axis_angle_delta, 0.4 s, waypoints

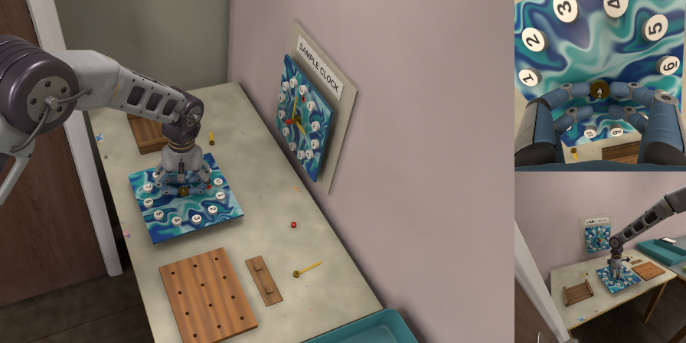R 830 335 834, -1 0 -100, -96 29 1, 23, tips 19 -19 131, 18 19 131, -18 18 131, -18 -18 131. Base. Camera 630 -411 1723, 32 60 -73, 91 -40 7

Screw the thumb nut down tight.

position: -1.0 0.0 0.0; rotation: 0.00 0.00 1.00 33.0; gripper: 2.5; thumb: 0.0 -0.2 0.0; index: 0.0 0.0 0.0; middle: 0.0 -0.8 0.0; ring: 0.0 0.8 0.0
base: 0.0 0.0 0.0
